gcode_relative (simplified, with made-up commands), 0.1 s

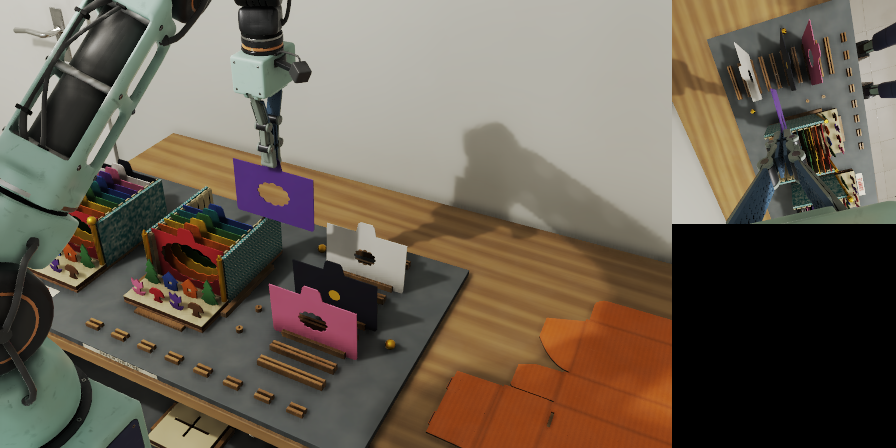R 608 56 1078, 0 -1 -100, -100 1 0, 1. Base. Camera -228 -503 1620, 73 38 -56, 46 -89 0

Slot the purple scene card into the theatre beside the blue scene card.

G91 G1 X1.7 Y23.6 Z2.4 A0.0 B0.0 C0.0 S0.0
